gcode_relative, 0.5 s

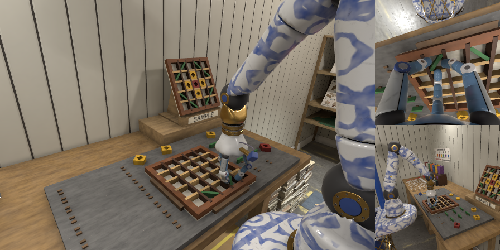R 362 -1 54, -5 -5 -100, 58 81 -7, 20, tips 0 -22 147, 14 9 146, -13 9 145. Base. Camera -33 403 452, 78 -48 -39, -51 -86 4

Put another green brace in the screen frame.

G91 G1 X5.8 Y-9.3 Z19.2 A0.3 B-0.4 C-2.8 S24.8
M100 (thumb) 0.0 2.3 -0.2
M100 (index) 1.3 -0.1 0.3
M100 (middle) -1.3 -0.8 0.4
